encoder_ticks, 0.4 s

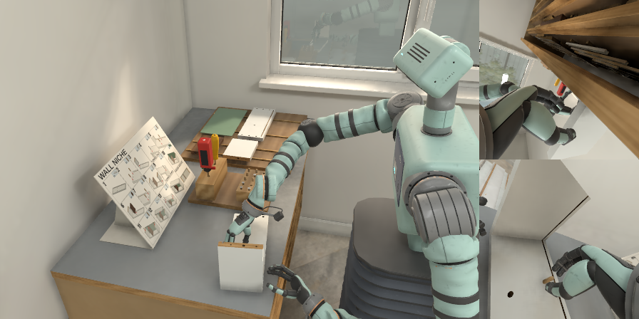R joints 71 22 -77 82 60 -57 57, 504 82 55, 2 2 -100, 72 69 3, 20, tips 13 23 104, 20 56 105, 6 55 105. L joints -16 22 -22 101 -19 38 -89, 387 178 52, 95 10 31, -11 99 0, 40, tips 12 -13 104, 20 -65 105, 6 -65 105. Torso joints 273. Base. Camera 268 936 912, 22 -82 -52, -97 -25 -2
2860,2299,1175,2983,2725,1399,2700,20,13,23,104,20,56,105,6,55,105,1871,2300,1802,3202,1836,2475,1036,40,12,-13,104,20,-65,105,6,-65,105,273,0,0,2048

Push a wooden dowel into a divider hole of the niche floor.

2877,2273,1178,2935,2748,1405,2673,20,13,23,104,20,56,105,6,55,105,1871,2300,1802,3202,1837,2475,1036,40,13,-12,104,20,-65,105,6,-65,106,273,0,0,2048
